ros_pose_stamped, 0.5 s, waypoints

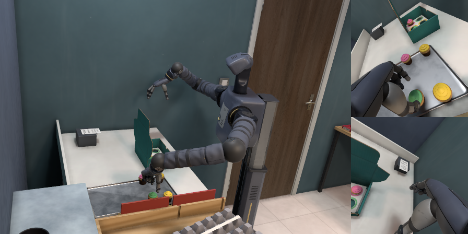R 465 -308 316, 0 0 -100, 100 0 0, 96, tips 15 -12 123, 21 106 124, 4 106 125, -13 107 122, -28 104 102. L 478 329 86, -12 -4 -99, -39 92 1, 33, tips 15 -13 124, 15 -80 125, 6 -43 74, -10 -40 66, -21 -39 60. Base. Camera 567 1614 932, -11 -93 -36, -99 8 10
right_pose: {position: {x: 0.4655, y: -0.3077, z: 0.3159}, orientation: {x: -0.707, y: -0.707, z: 0.000, w: 0.000}}
right_gripper: {position: 0.0960}
right_thumb: {thumb_x: 0.0149, thumb_y: -0.0120, thumb_z: 0.1231}
right_index: {index_x: 0.0211, index_y: 0.1056, index_z: 0.1242}
right_middle: {middle_x: 0.0039, middle_y: 0.1063, middle_z: 0.1253}
right_ring: {ring_x: -0.0125, ring_y: 0.1067, ring_z: 0.1216}
right_little: {little_x: -0.0282, little_y: 0.1044, little_z: 0.1022}
left_pose: {position: {x: 0.4779, y: 0.3286, z: 0.0858}, orientation: {x: 0.197, y: -0.978, z: 0.007, w: 0.064}}
left_gripper: {position: 0.0334}
left_thumb: {thumb_x: 0.0147, thumb_y: -0.0133, thumb_z: 0.1242}
left_index: {index_x: 0.0148, index_y: -0.0802, index_z: 0.1248}
left_middle: {middle_x: 0.0064, middle_y: -0.0433, middle_z: 0.0738}
left_ring: {ring_x: -0.0095, ring_y: -0.0400, ring_z: 0.0657}
left_little: {little_x: -0.0210, little_y: -0.0393, little_z: 0.0596}
base: {forward: 0.0000, left: 0.0000, turn_left: 0.000}

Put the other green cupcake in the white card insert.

right_pose: {position: {x: 0.4656, y: -0.3083, z: 0.3160}, orientation: {x: -0.707, y: -0.707, z: 0.000, w: 0.000}}
left_pose: {position: {x: 0.4838, y: 0.3401, z: 0.0779}, orientation: {x: 0.217, y: -0.972, z: 0.021, w: 0.086}}
left_gripper: {position: 0.0337}
left_thumb: {thumb_x: 0.0149, thumb_y: -0.0137, thumb_z: 0.1242}
left_index: {index_x: 0.0148, index_y: -0.0796, index_z: 0.1249}
left_middle: {middle_x: 0.0064, middle_y: -0.0433, middle_z: 0.0731}
left_little: {little_x: -0.0208, little_y: -0.0393, little_z: 0.0597}
base: {forward: -0.0002, left: 0.0000, turn_left: -0.001}
